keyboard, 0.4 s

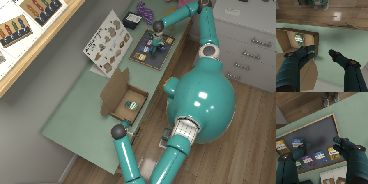R 85 1060 848, 1 100 -2, -70 0 -71, 59, tips 0 -38 145, 12 38 147, -12 37 147. L -136 1014 256, -4 95 30, -43 26 -87, 35, tips 0 26 146, 12 -25 147, -12 -25 147. Base. Camera 2032, -5 90 44, 100 5 0

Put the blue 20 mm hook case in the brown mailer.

R> d27 f12 w88 e4
